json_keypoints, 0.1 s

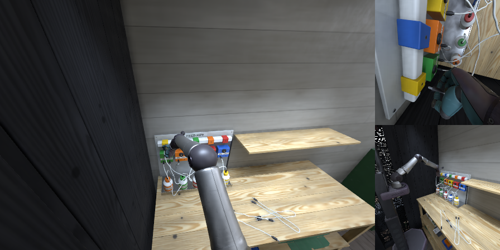R 793 225 403, 53 80 -29, 1 -34 -94, 1, tips 17 35 106, 18 57 108, 6 45 63, -10 42 56, -22 41 51. Base. Camera 35 143 1011, 87 -11 -47, -13 -99 0
{"arm": {"points": [729.4, 129.8, 436.9, 793.4, 228.8, 412.3, 793.5, 221.7, 392.7], "thumb": [17.5, 35.2, 105.9], "index": [18.4, 57.2, 107.7], "middle": [6.3, 44.8, 62.6], "ring": [-9.7, 42.1, 56.1], "little": [-21.8, 41.3, 50.7]}, "base": [0.0, 0.0, 0.000]}

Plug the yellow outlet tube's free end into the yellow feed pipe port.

{"arm": {"points": [733.0, 129.0, 436.9, 795.4, 228.7, 411.3, 795.3, 221.9, 392.5], "thumb": [19.8, 54.6, 93.2], "index": [23.5, 36.8, 93.3], "middle": [6.3, 44.9, 62.6], "ring": [-9.8, 41.4, 56.8], "little": [-21.4, 41.3, 50.6]}, "base": [0.2, 0.0, 0.000]}
